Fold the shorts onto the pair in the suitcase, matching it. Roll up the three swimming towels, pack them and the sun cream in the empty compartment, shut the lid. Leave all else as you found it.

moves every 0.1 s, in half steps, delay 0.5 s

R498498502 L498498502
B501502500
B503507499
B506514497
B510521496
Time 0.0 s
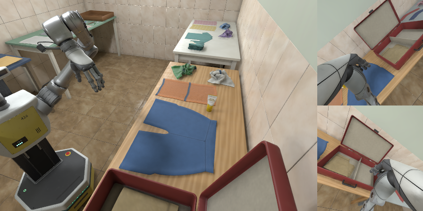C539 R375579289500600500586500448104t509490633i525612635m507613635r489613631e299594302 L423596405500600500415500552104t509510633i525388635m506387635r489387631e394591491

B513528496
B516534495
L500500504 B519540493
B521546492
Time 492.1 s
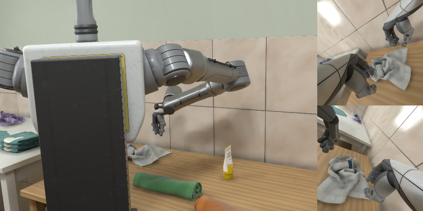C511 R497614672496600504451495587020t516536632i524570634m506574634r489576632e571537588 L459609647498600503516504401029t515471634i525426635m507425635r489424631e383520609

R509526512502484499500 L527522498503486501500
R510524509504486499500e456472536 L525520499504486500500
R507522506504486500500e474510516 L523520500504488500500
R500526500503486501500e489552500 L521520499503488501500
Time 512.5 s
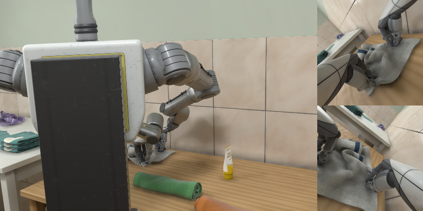C511 R498640688499600501419498559000t519552634i525565635m506551634r489552631e545547602 L478641652499600501561501421000t517458635i526444636m510443636r489448632e418560594

Rt504536478 Lt507454474
Rt504534479i498475489m500497498r500499500 Lt507454474
Rt504533479 Lt507454474
Rt504533479 Lt507454474
Rt504532479 Lt507454474
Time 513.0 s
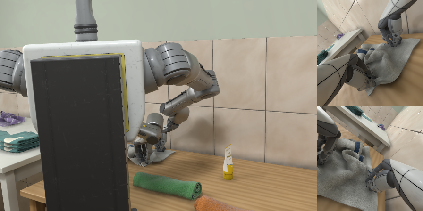C511 R498640688499600501419498559000t520556632i525564635m505545632r489553631e545547602 L478641652499600501561501421000t517458635i526444636m510443636r489448632e418560594

Rt504532479 Lt507454474
Rt504532479 Lt507454474
Rt504532479 Lt507454474
Rt504532479 Lt507454474
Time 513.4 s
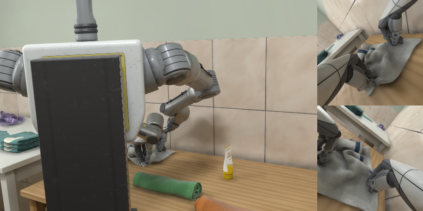C511 R498640688499600501419498559000t520558632i521567636m505541629r489552631e545547602 L478641652499600501561501421000t517458635i526444636m510443636r489448632e418560594

Rt504531481m500499500r500501500 Lt507454474
R497506493t501515491i501481493m501509503r500508501 Lt507454474
R497502493t496487501i502498498m501524507r500516501 Lt507454474
R497496493t494467503i502509499m501533505r500519501 Lt507454474
R498492494t495471503i501512500r500513500 Lt507454474
R500486496t496477502i502513501m500518501r500510499 Lt507454474
R500482494i501508501m500510500r500507499 Lt507454474
R504484492m500504500r500505500 Lt507454474
R509486490i500499500m500499500 Lt507454474
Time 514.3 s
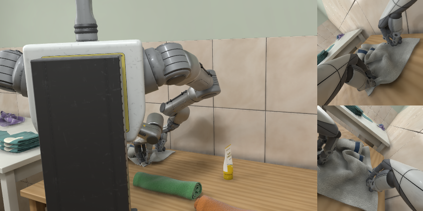C511 R498640687499600501419498559000t520556632i524566635m506549632r489559632e545546602 L478641652499600501561501421000t517458635i526444636m510443636r489448632e418560594

R511488489i500497500 Lt507454474
R509490490 Lt507454474
R507494491 Lt507454474
R504496492i500499500 Lt507454474
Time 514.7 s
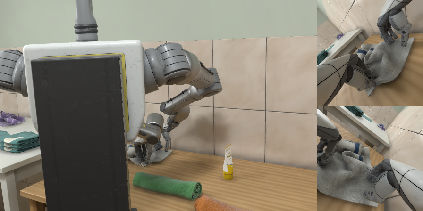C511 R498638687499600500419499559036t514526635i525579635m506578635r489575631e547544602 L478641652499600501561501421000t517458635i526444636m510443636r489448632e418560594

Lt507454474
Lt507454474
Lt507454474
Lt507454474
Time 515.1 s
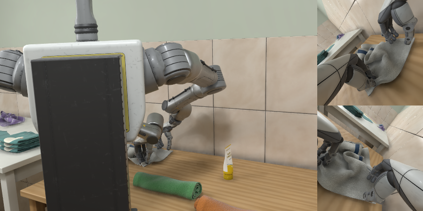C511 R501636685499600501419499559037t514524635i525578635m506577635r489577631e550542601 L478641652499600501561501421000t517458635i526444636m510443636r489448632e418560594

Lt507454474
Lt507454474
R499498498t501503500i500498500m500498500r500498500 Lt507454474
R499500498502498499500t500503499i500499500m500499500r500496500 Lt507454474
R499504498503498501500t501511498i499495499m500497499 Lt507454474
R501506497501498502500t500502500i500498500m500499500r500499500 Lt507454474
R501508497501496502500t500503500i500498500m500499500r500499500 Lt507454474
R500512500t500510498i499494499m500496500 Lt507454474
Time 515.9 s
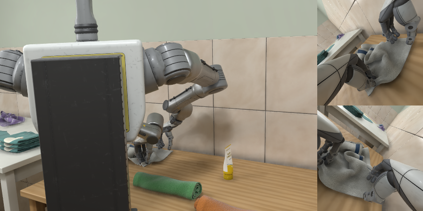C511 R502636685499600500419499559036t514524635i525577635m506577635r489577631e551541600 L478641652499600501561501421000t517458635i526444636m510443636r489448632e418560594

R499514498501496502500t500499500i499500500m500500501 Lt507454474
R499512498t499495500i500501500m500499500 Lt507454474
R499510498t499492501m500501500 Lt507454474
R497508497r500501500 Lt507454474
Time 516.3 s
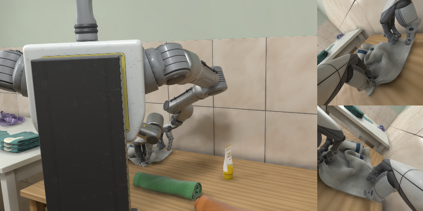C511 R502637685499600501418498558026t516532633i525573635m506574635r489574631e551543600 L478641652499600501561501421000t517458635i526444636m510443636r489448632e418560594

R497504497 Lt507454474
Rt500499501 Lt507454474
Ri500501501 Lt507454474
Rt500499501 Lt507454474
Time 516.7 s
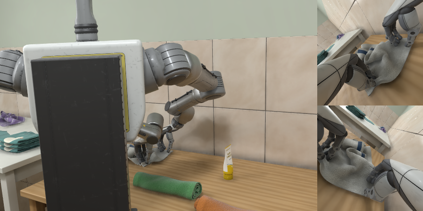C511 R502640685497600501417497556021t516534633i524571635m506573635r489573631e549548599 L478641652499600501561501421000t517458635i526444636m510443636r489448632e418560594

Rm500501501 Lt507454474
Rt500502500i500498500m500499501r500498500 Lt507454474
Rt501505500i500495500m500496500r500495500 Lt507454474
R500502496i500494500m500495500r500495500 Lt507454474
Rt501505500i500494500m500495500r500495500 Lt507454474
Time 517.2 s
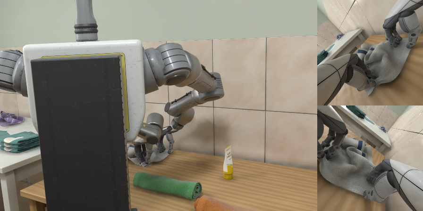C511 R502641685497600502417497556027t515529634i525572636m506573635r489574631e549549599 L478641652499600501561501421000t517458635i526444636m510443636r489448632e418560594

Rt501505500i500494500m500495500r500495500 Lt507454474
Rt501505500i500494500m500495500r500495500 Lt507454474
Rt501505500i500493500m500495500r500494500 Lt507454474
Rt501506500i500493500m500495500r500494500 Lt507454474
Rt501506500i500493499m500495500r500494500 Lt507454474
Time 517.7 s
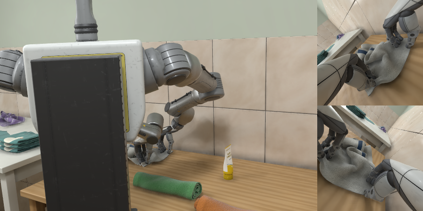C511 R502641685497600501417497556020t516532635i525568636m506569635r489569631e549549599 L478641652499600501561501421000t517458635i526444636m510443636r489448632e418560594

Rt501507500i500492499m500495500r500494500 Lt507454474
Rt501508499i500493498m500495500r500494500 Lt507454474
Rt501503499m500495500r500494500 Lt507454474
Ri499498499m500495499r500495500 Lt507454474
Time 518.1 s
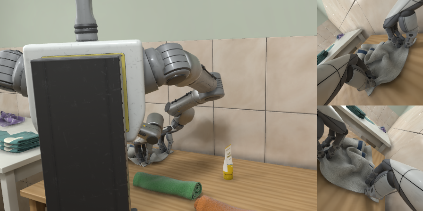C511 R502641685497600502417497556009t516537635i525561636m506563635r489563632e549549599 L478641652499600501561501421000t517458635i526444636m510443636r489448632e418560594

Rm500494500 Lt507454474
Rt502516496i498494498m500498499 Lt507454474
Rt504532488i496485494m499495497 Lt507454474
Rt506546477i494477489m499491494 Lt507454474
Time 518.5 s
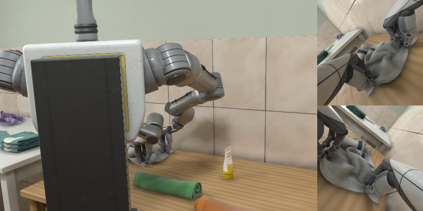C511 R502641685497600502417497556002t516538636i526556636m506557636r489555632e549548599 L478641652499600501561501421000t517458635i526444636m510443636r489448632e418560594

Rt507547474i493474487m499488493 Lt507454474
Rt507546474 Lt507454474
Rt507546474 Lt507454474
Rt507546475 Lt507454474
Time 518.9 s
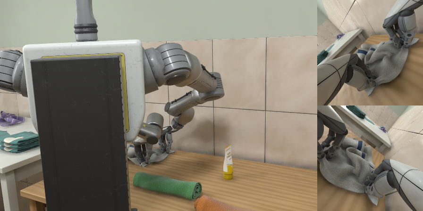C511 R502641685497600502417497556000t516538636i525556636m507554635r489551632e549548599 L478641652499600501561501421000t517458635i526444636m510443636r489448632e418560594

Rt507545475 Lt507454474
R500504494t507545475 Lt507454474
Rt507545475 Lt507454474
Rt507545475 Lt507454474
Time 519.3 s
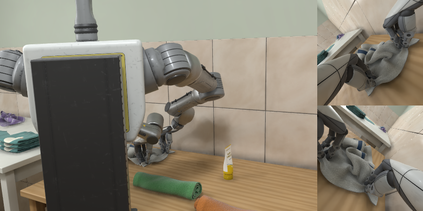C511 R502641685497600502417497556000t517541635i526555636m505554635r489551632e549548599 L478641652499600501561501421000t517458635i526444636m510443636r489448632e418560594

Rt506545475 Lt507454474
R500504496t506545475 Lt507454474
Rt506545475 Lt507454474
Rt506545475 Lt507454474
Rt506545475 Lt507454474
Rt506545475 Lt507454474
Rt506545475 Lt507454474
Rt506545475 Lt507454474
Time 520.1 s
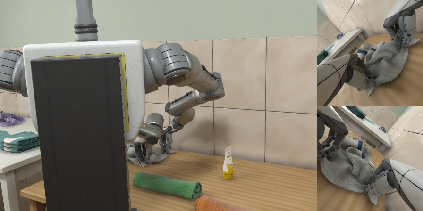C511 R503641685497600502417497556000t517541635i526555636m505554635r489551632e549548599 L478641652499600501561501421000t517458635i526444636m510443636r489448632e418560594

Rt506545475 Lt507454474
Rt506545475 Lt507454474
Rt506545475e490500502 L497500499t507454474
R500494494t506545475e491490503 L497490499t507454474e508486499
R500478496t506545475e493478503 L497474497t507454474e508470499
R500458496t506545475e494466502 L497456497t507454474e504460500
R498444494t506545475e498456501 L497446497t507454474e503456501
R498444494t506545475e496458501 L499448496t507454474e504456499
R497454497t506545475e492466501 L499456496t507454474e507460497
R497460499t506545475e490470502 L497462499t507454474e509464495
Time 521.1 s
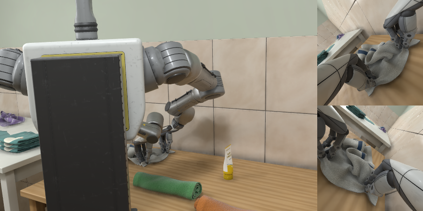C511 R503640685497600501417497556000t517541635i526556636m505554635r489551632e549547600 L478640652499600501561501421000t517458635i526444636m510443636r489448632e418559594

R497468499t506545475e485476501 L497470499t507454474e510468492
R499480496t506545475e484488502 L499482496t507454474e512478491
R498494494t506545475e487500500 Lt507454474
Rt506545475e490508502 Lt507454474
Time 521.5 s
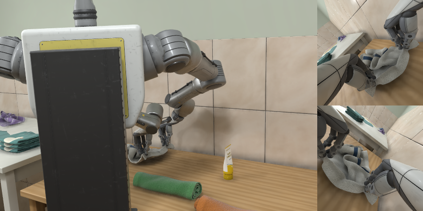C511 R503629684497600501417497556000t517541635i526556636m505554635r489551632e550537599 L478629652499600501561501421000t517458635i526444636m510443636r489448632e417549595

Rt506545475 Lt507454474
Rt506545475 Lt507454474
Rt506545475 Lt507454474
R497492497501502497500t506545475 L495494498t507454474
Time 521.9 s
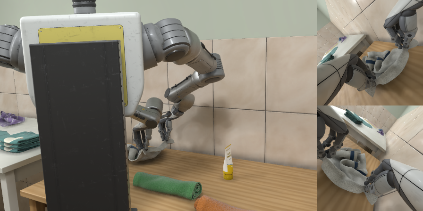C511 R503624685497600501417497556000t517541635i526556636m505554635r489551632e549530599 L478624652499600501561501421000t517458635i526444636m510443636r489448632e418542594

R497480497500504500500t506545475 L489484500t507454474
R496468495501508502500t506545475 L484472504502502499500t507454474
R494454496501512502500t506545475 L479458506504506499500t507454474
R494440496499514503500t506545475 L472446506504506499500t507454474
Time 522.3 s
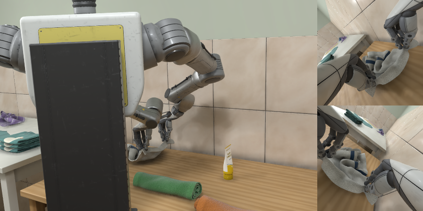C511 R503625685497600501417497556000t517541635i526556636m505554635r489551632e549530599 L478624652499600501561501421000t517458635i526444636m510443636r489448632e418542594

R489426493497518503500t506545475 L465434509503506497500t507454474e447462528
R486418492497520503500t506545475 L461426510503508497500t507454474e441452530
R486414490500520504500t506545475e506410511 L459422511504510499500t507454474
R484416491500522504500t506545475e500406506 L459422511504510499500t507454474
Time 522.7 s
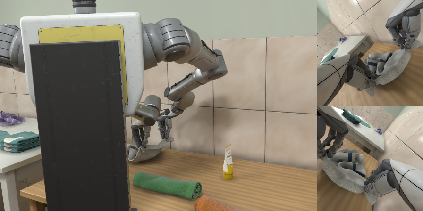C511 R503620685497600502420496559000t517542635i526556636m505554635r489551632e551527599 L476620653500600502560502420000t517458635i526444636m510443636r489448632e415540596

R483416489498522505500t506545475e504426499 L457422512504508499500t507454474
R480420486498522505500t506545475e520460486 L457422512504510499500t507454474
R477422483500520504500t506545475e529486481 L459422511504512500500t507454474
R473424484503518503500t506545475e525492482 L459422511504514500500t507454474
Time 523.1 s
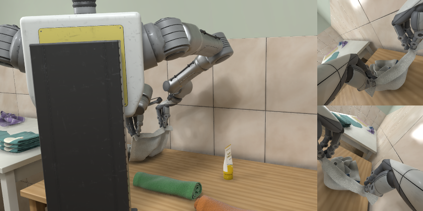C511 R501604684495600501429495570000t517542635i526556636m505554635r489551632e556511600 L469605655502600505556504417000t517458635i526444636m510443636r489448632e402532602

R469422486505516502500t506545475e517490487 L457424510503516501500t507454474
R465422487503516503500t506545475 L453424511503516501500t507454474
R463424486503516503500t506545475 L453424511503516501500t507454474
R460424485503516503500t506544475 L455424510503516503500t507454474
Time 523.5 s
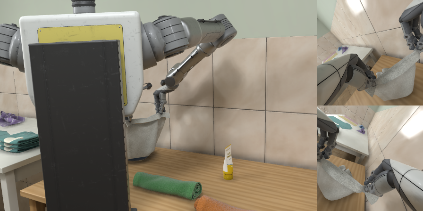C511 R497587683492600501441494580000t517542635i526556636m505554635r489551632e560494599 L460588658503600509549506413000t517458635i526444636m509443636r489448632e389521606

R463424486503516503500t506544475 L457424510505516502500t507454474
R465424485505516502500t506544475 L459422509504516500500t507454474e447450490
R466424483505516502500t506544475 L459422509504516500500t507454474e449450485
R466422483503516501500t506544475 L460422508503516501500t507454474e453448483
